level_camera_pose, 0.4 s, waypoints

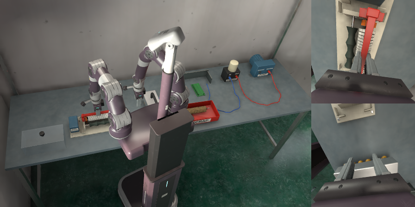R -31 1404 1266, -2 100 0, -27 0 96, 55. L -299 1471 1205, 0 100 1, -27 -1 96, 15. Base. Camera 2411, 5 75 67, 100 -7 0
R492851566498600500473500596055 L425868551500600501473499596015 B500500500

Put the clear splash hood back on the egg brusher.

R492851567499600500473500596055 L425868551500600501473499596000
